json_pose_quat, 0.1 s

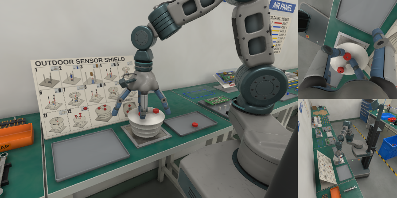R 404 205 110, 0 0 -100, 98 -22 0, 26, tips 0 -22 156, 99 0 155, 0 22 156, -99 0 156. Base. Camera -136 396 411, 85 -34 -40, -35 -94 5
{"arm": {"position": [0.404, 0.205, 0.110], "rotation": [0.001, -0.780, -0.626, 0.001], "gripper": 0.026, "thumb": [0.000, -0.022, 0.156], "index": [0.099, 0.000, 0.155], "middle": [0.000, 0.022, 0.156], "ring": [-0.099, 0.000, 0.156]}, "base": [0.000, 0.000, 0.000]}

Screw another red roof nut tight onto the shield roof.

{"arm": {"position": [0.404, 0.205, 0.111], "rotation": [0.001, -0.726, -0.687, 0.001], "index": [0.102, 0.000, 0.153], "middle": [0.000, 0.023, 0.156], "ring": [-0.102, 0.000, 0.153]}}
